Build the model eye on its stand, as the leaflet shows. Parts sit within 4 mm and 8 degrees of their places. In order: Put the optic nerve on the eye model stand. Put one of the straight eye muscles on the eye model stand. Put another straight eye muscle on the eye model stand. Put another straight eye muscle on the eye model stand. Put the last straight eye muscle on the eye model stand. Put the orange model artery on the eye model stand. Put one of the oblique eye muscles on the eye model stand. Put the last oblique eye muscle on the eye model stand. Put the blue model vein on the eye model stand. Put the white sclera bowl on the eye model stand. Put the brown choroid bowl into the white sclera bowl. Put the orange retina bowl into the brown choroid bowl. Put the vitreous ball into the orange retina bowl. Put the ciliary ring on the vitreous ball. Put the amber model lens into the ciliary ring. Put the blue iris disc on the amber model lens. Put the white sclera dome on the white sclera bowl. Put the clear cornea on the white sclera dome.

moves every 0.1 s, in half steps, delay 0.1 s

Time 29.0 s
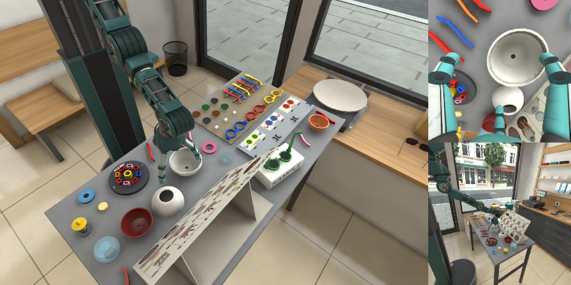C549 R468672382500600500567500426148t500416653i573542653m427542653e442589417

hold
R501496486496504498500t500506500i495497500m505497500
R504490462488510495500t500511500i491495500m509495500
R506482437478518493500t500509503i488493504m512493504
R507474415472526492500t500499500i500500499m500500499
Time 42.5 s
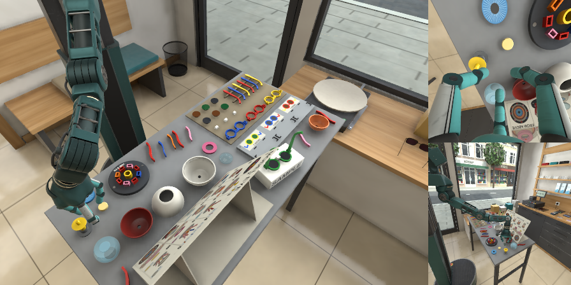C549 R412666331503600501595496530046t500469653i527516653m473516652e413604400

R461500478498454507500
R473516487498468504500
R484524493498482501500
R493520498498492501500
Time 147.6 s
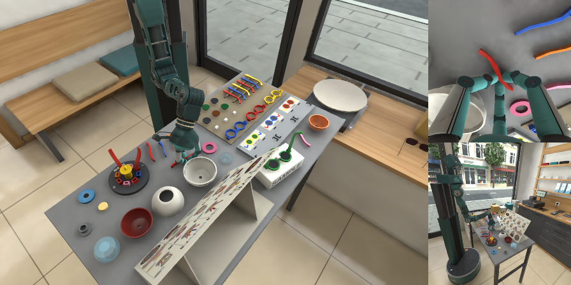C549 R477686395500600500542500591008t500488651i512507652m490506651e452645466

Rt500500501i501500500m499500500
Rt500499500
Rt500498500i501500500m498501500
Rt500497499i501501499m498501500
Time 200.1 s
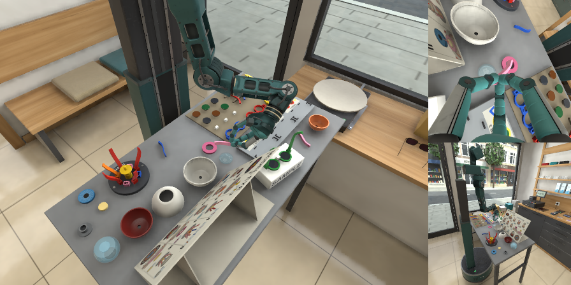C549 R524670402427568493489499599000t500490651i504503651m492505652e499621434

Rm507492495 B512500524
Rm507492495 B506500513
R496498501m507492495
Rm507492495
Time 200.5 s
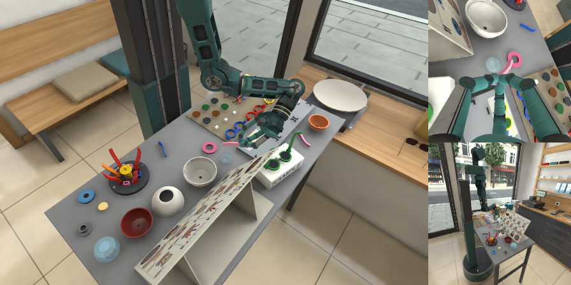C549 R527670403427568490486499599000t500490651i504503651m492505652e502621433

Rm507492495
Rm507492495
Rm507492495
Rm507492495
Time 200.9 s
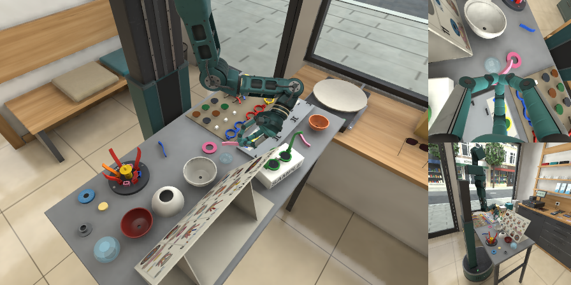C549 R527670403428568490486499599000t500490651i504503651m492505652e502621434

Rm507492495
R500500500m507492495
Rm507492495
Rm507492495
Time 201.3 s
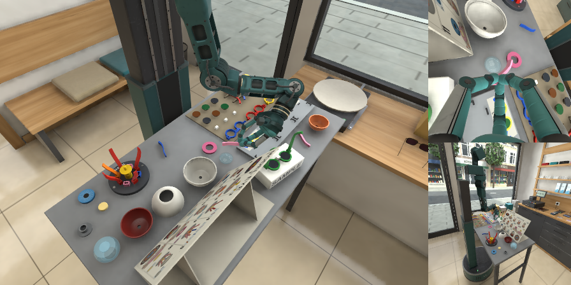C549 R527670403428568490486499599000t500490651i504503651m492505652e502621434

R492494491500506493500m507492495
R477486477498514482500m507492495
R453478462497528473500m507492495
R432472449496542469500m507492495
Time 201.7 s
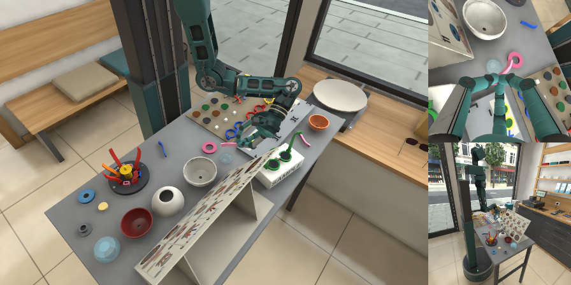C549 R523668398436576497497502600000t500490651i504503651m492505652e495623433

R418472446496552469500m507492495
R412476448496558472500t500507496i499499499m508491494
R407476454490562478500t500508495i498498498m509490493
R398474460483564482500t499509495i498498498m510490492
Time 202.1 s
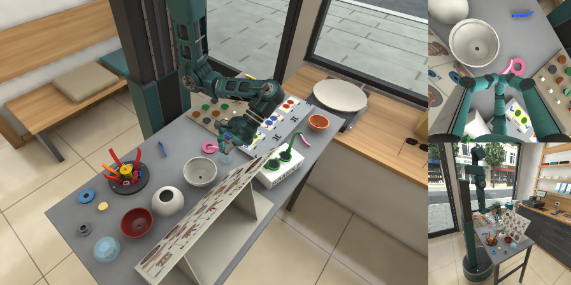C549 R505662388457589517539501592000t500490651i504502651m492505652e485623434

R397474468474564491500i498498499m509490493
R401478475467562501500i498498499m509490493
R411482478460560508500i498498499m509490493
R418486482455560511500i499498499m509490493
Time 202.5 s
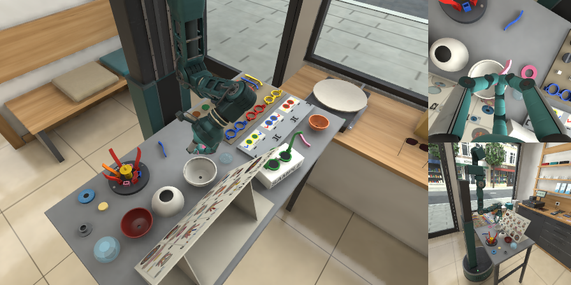C549 R482657381468594511579520557000t500490651i504502650m492505652e481623439

R425488485453558512500i499499500m509490493
R428492490451558513500i499499500m509490493
R428494493450556512500m509490493
R427494496451554509500t499508496i499499499m509490493
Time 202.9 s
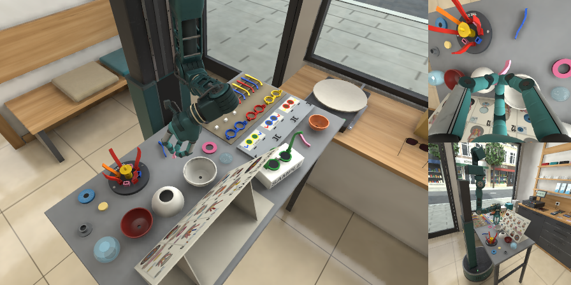C549 R466655379462592491592539509000t500490651i504502651m492505652e480623444

R427490498450554504500t499508496i499499499m509489493
R429490502449554503500t499508496i499499499m509489493
R430490506447554499500m509489493
R427490513447552497500m509489493
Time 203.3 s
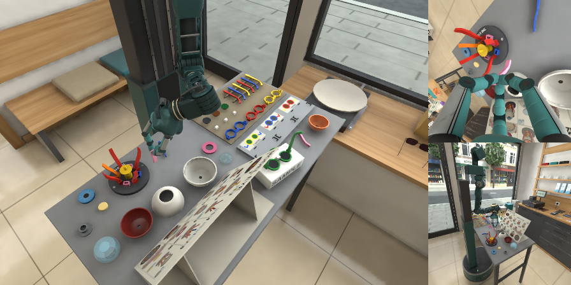C549 R450653379455585474585532458000t500490651i504502650m492505652e481622450

R425496521451554494500m509489493
R426502530452556493500m509489493
R433510537458554492500m509489493
R442520543466548492500m509489493
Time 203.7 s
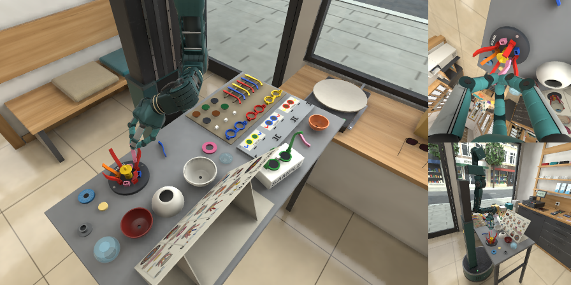C549 R436654385448579466565510424000t500490651i504502650m492505652e486621455

R458528535474536493500m509489493
R474536527483524497500m509489493
R488528515492514498500i500499500m508490494
Rt500505497i501500500m506493495
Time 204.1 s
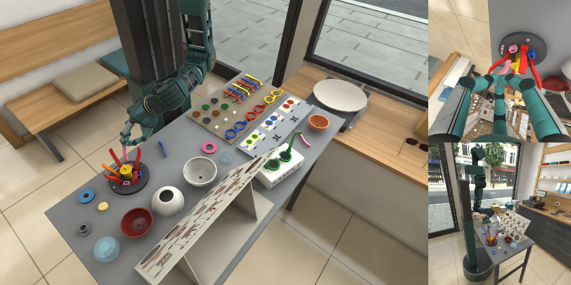C549 R430660391444576466548496413000t500490651i504502650m492505652e490620458

Ri501500500m506493495
Rt500506497i501500500m506493495
Ri500499500m506493496
R499504498500498493500i500499500m506493496
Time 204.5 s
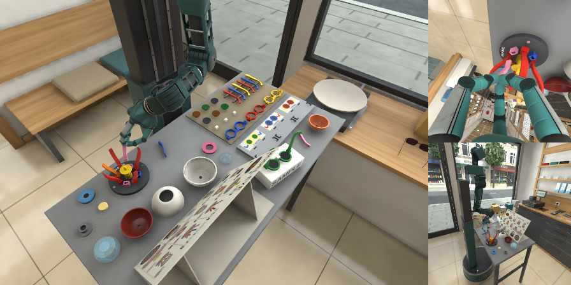C549 R430660391444576466548496412000t500490651i504502650m492505651e490620458

R496510498500496486500i500499500m506493496
R496508498501496487500m506492495
Rm506492495
Rm506492495
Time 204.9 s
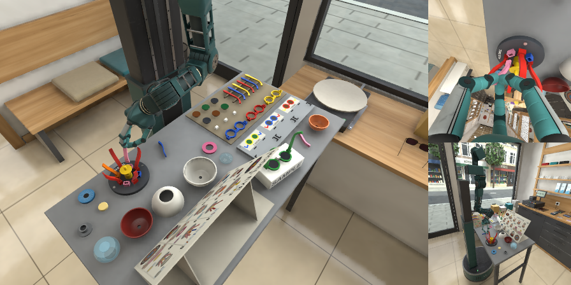C549 R430662390451580465550493413000t500490651i504502651m492505651e492621456

Rm506492496
Ri500499500m506492496
R501504502i500499500m506492496
R501508502i500499500m506492495
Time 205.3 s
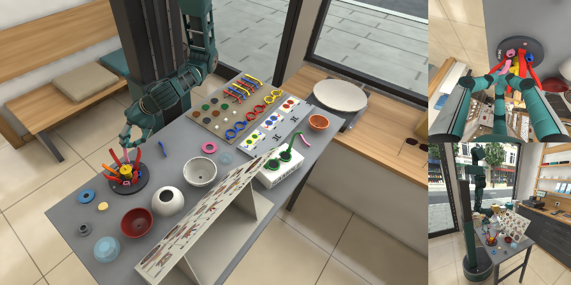C549 R430662390451580465550493413000t500490651i504502651m492505652e492621456

R500514500i500499500m506492495
R500518500i500499500m506492495
R500516500i500499500m506493496
R500514500i500499500m506493496
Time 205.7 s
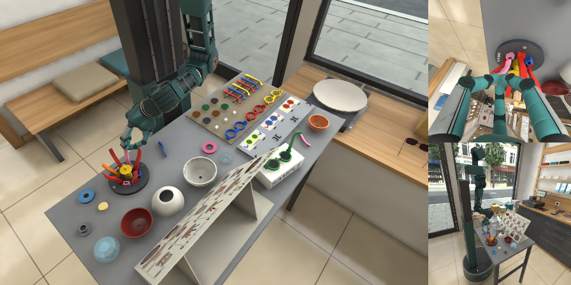C549 R430665390451580465550493413000t500490651i504502651m492505652e492620456

R500512500i500499500m506492496
R500510500i500499500m506492495
R500510500i501499500m506492495
R500512500i501499500m506492495
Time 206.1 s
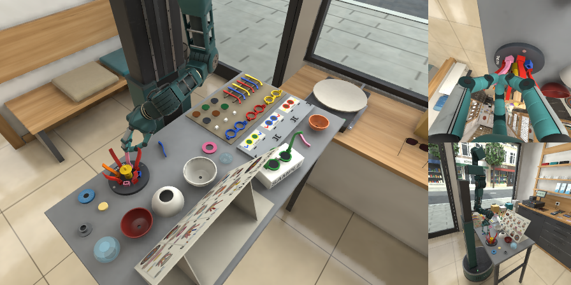C549 R430668391451580465550493413000t500490651i504502651m492505652e492620456

R500512500i500499500m506493496
R500510500i500499500m506493496
R500506500i500499500m506493496
Ri500499500m506492495
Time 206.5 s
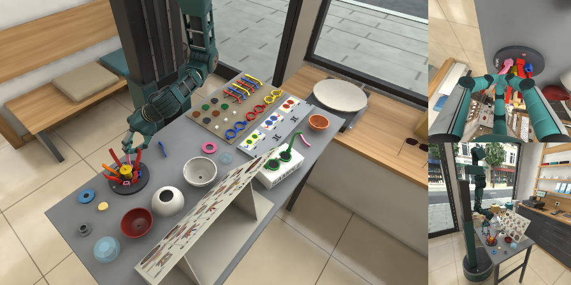C549 R430670391451580465550493413000t500490651i504502651m492505652e492620456

Ri501499500m506492495
Ri501499500m506492495
Ri501499500m505493496
Rt500503499m502497498
Rt500499500m499500500
Ri501501500
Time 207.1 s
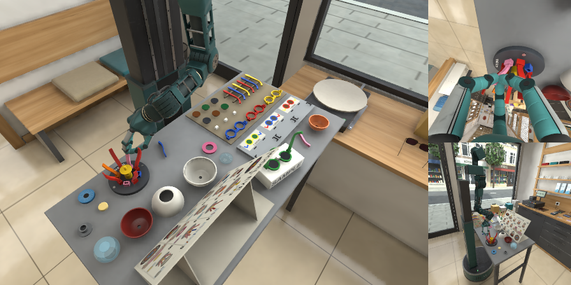C549 R430670391451580465550493413002t500489651i504502651m490506652e492620456

Rt500498500i502501500m499501500
Rt500498500i503502500m498501500
Rt500498500
hold
Ri505503501m499501500
Ri505503501
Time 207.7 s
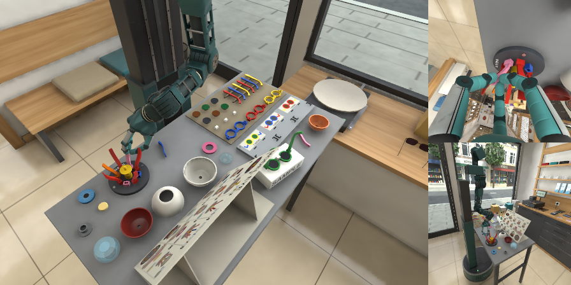C549 R430670390451580465550493413008t500486651i508505651m488507652e492620456

Rt500499501i505503501m499501500
hold
hold
R509494506t500498500i502501500m497501500
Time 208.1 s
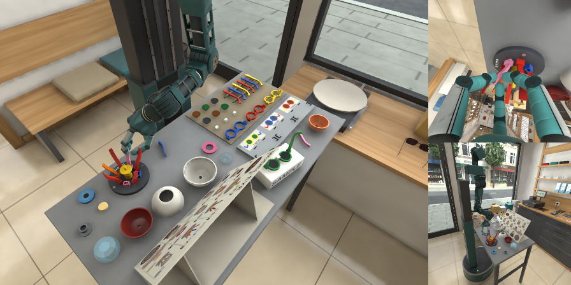C549 R430670390451580465550493413013t500485652i513507652m488507652e492620456

R522488514
R537478523499500498500t500498500
R550470529496504493500i501501501
R552466516483518478500
